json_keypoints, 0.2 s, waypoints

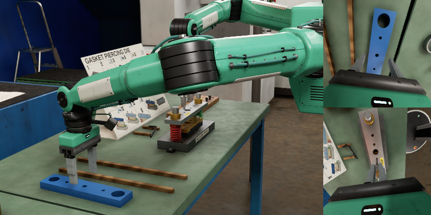R 512 29 180, 0 0 -100, -100 0 0, 10. L 599 506 57, 0 -1 -100, 4 100 -1, 70. Base. Camera -46 1349 513, 42 -87 -26, -90 -43 -3
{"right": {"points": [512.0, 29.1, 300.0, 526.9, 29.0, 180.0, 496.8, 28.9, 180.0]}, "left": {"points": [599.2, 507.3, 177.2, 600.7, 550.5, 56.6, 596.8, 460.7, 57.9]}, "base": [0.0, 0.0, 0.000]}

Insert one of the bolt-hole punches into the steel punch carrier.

{"right": {"points": [511.7, 29.8, 286.7, 522.2, 28.8, 166.7, 502.0, 28.7, 166.7]}, "left": {"points": [599.4, 507.3, 177.0, 601.2, 550.7, 56.5, 596.3, 460.9, 57.6]}, "base": [-0.6, 0.1, 0.000]}
